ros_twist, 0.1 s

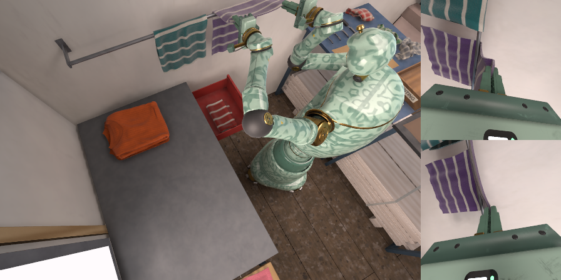R 472 -67 1392, 98 -6 -17, 17 -2 99, 3. L 566 140 1389, 90 -40 -18, 16 -7 98, 3. Base. Camera 115 765 1996, 25 -27 -93, -72 -69 1

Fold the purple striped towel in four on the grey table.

right_twist: {linear: {x: -0.004, y: 0.001, z: 0.001}, angular: {x: 0.00, y: 0.00, z: 0.00}}
right_gripper: {position: 0.000}
left_twist: {linear: {x: -0.003, y: 0.001, z: 0.001}, angular: {x: 0.00, y: 0.00, z: 0.00}}
left_gripper: {position: 0.002}
cmd_vel: {linear: {x: -0.226, y: 0.087}, angular: {z: 0.03}}
